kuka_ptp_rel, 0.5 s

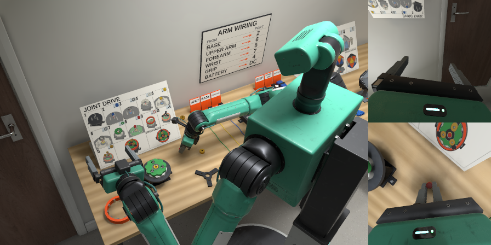R joints 46 19 -74 100 -144 80 42, 532 30 840, 29 18 -94, 53 -85 0, 15. L joints -1 28 62 141 -100 78 -22, 402 469 1265, 97 -23 -7, 24 95 19, 110. Torso joints 721. Base. Camera -191 769 1996, 50 -52 -69, -72 -70 1

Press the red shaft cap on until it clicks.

R: PTP_REL {A1 6.68, A2 -10.87, A3 0.72, A4 -1.48, A5 4.57, A6 7.96, A7 -0.34}
R: GRIP(0.1)
